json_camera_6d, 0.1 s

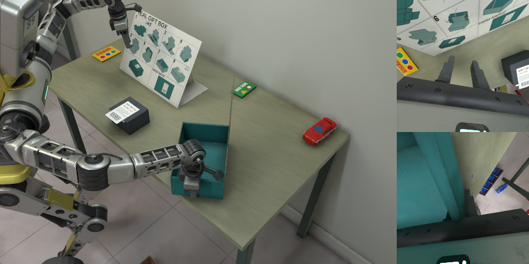R -14 206 1233, 1 70 71, -12 71 -70, 9. L -302 -384 1556, 15 68 72, 16 70 -69, 35. Base. Camera 1818, -1 -71 -71
{"right": {"position": [-0.014, 0.206, 1.233], "rotation": [0.992, 0.083, -0.090, -0.122, 0.706, -0.698], "gripper": 0.009}, "left": {"position": [-0.302, -0.384, 1.556], "rotation": [0.976, -0.218, 0.008, 0.163, 0.704, -0.692], "gripper": 0.035}, "base": [0.000, 0.000, 0.000]}

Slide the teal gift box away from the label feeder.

{"right": {"position": [-0.024, 0.217, 1.222], "rotation": [0.989, 0.102, -0.109, -0.149, 0.703, -0.695], "gripper": 0.007}, "left": {"position": [-0.304, -0.385, 1.557], "rotation": [0.975, -0.223, 0.014, 0.171, 0.703, -0.691], "gripper": 0.035}, "base": [0.003, 0.000, 0.024]}
